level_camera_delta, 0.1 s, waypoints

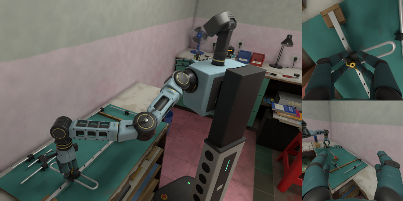R 239 435 1329, -92 7 -39, -40 -12 91, 112, tips 19 -66 131, 19 66 131, -19 66 131, -19 -66 131. L -286 700 634, 0 100 0, -66 0 75, 18, tips 19 17 131, 19 -17 131, -19 -18 131, -19 17 132. Base. Camera 804, 4 47 88, 100 -9 0

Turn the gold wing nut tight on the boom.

R500500500500500500500 L496500512500584500499i500500500m500501500r500499500 B500500500
